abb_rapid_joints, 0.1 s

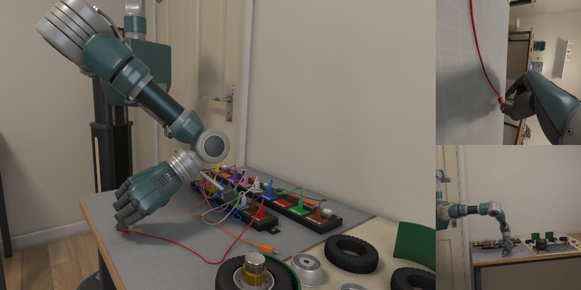R joints 98 43 -137 90 -96 103 -72, 408 -372 23, -70 -13 -70, 19 -98 0, 7, tips 15 31 124, 15 63 125, 6 43 74, -10 40 66, -21 39 59. Torso joints 642. Base. Camera 810 -708 293, -50 84 -21, 86 52 3
MoveAbsJ [97.9,43.1,-137.0,89.8,-95.7,103.4,-71.7], vmax, fine, tool0;
g_MoveTo 7.1;
Set_thumb [15.0,30.9,124.2];
Set_index [15.2,62.8,125.3];
Set_middle [6.1,43.4,74.2];
Set_ring [-9.8,40.2,66.2];
Set_little [-21.3,38.7,59.4];
Set_torso [642.3];
Set_base [0.0,0.0,0.0];

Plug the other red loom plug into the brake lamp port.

MoveAbsJ [96.8,42.7,-137.0,89.2,-95.9,102.7,-71.6], vmax, fine, tool0;
g_MoveTo 7.5;
Set_thumb [15.3,30.2,123.9];
Set_index [14.6,62.8,125.2];
Set_middle [5.9,44.1,73.4];
Set_ring [-9.8,40.3,66.4];
Set_little [-20.5,38.9,58.5];
